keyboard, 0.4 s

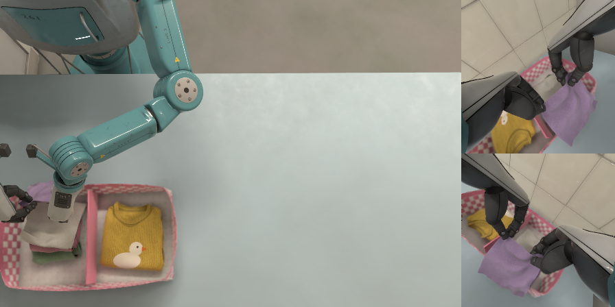R -486 1116 149, 24 95 18, 18 14 -97, 0, tips 15 42 122, 23 53 125, 4 54 124. L -403 1116 149, -24 95 18, 17 -14 97, 0, tips 14 -42 123, 17 -55 125, 4 -52 123. Base. Camera 2042, 0 97 23, 100 0 0

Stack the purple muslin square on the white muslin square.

R> d1 f7 s30 i2 L> f7 s30 i2
